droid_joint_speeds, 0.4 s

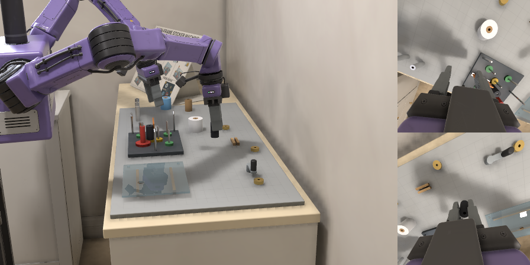R joints 121 34 55 86 -43 -88 85, 585 -199 116, 11 -4 -99, -29 -96 0, 22. L joints 147 21 42 117 -41 -62 94, 452 97 121, 20 3 -98, 18 -98 1, 57. Torso joints 672. Base. Camera 230 -1585 574, 20 93 -32, 98 -22 -2

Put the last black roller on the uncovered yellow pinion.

[0.31, -0.24, 0.11, 0.56, 0.15, 0.08, 0.63, 0.86, -0.17, 0.77, -0.26, -0.25, -0.07, -0.39, -1.13, 0.31, -0.001, 0.000, 0.000, 0.000]
